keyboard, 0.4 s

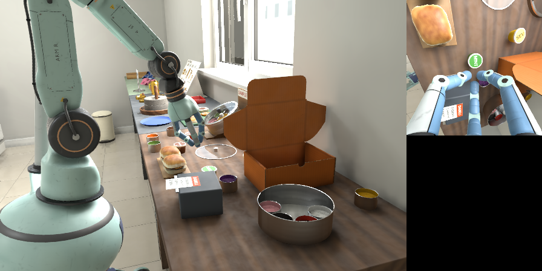R -38 307 910, 30 95 12, 91 -24 -32, 12, tips 0 -15 147, 12 7 146, -12 7 147. Base. Camera 444, -2 30 95, 100 5 0

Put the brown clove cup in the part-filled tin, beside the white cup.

> a22 w93 i3 j2 index 1 2 0
